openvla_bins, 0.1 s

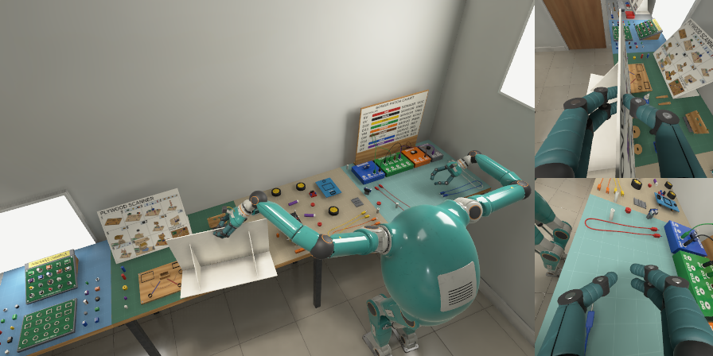R 962 13 1972, -74 56 39, -39 -82 43, 17, tips 0 -17 145, 12 17 147, -12 17 147. L -205 223 1429, -72 59 36, -17 -65 74, 0, tips 0 5 145, 12 -11 145, -12 -7 145. Base. Camera 2305, -8 -75 -66

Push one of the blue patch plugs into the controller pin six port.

144 138 123 124 122 130 35 128 128 128 128 128 128 128 128 128 128 128 128 128 128 128 0 128 128 128 128 128 128 128 128 128 128 128 128
